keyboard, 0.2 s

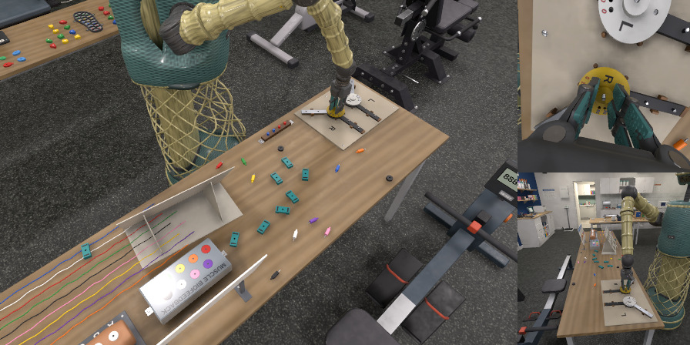R 382 1179 1311, 0 100 0, 66 0 -75, 25. Base. Camera 1232, 0 79 61, 100 0 0

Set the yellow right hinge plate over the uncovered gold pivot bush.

> z15
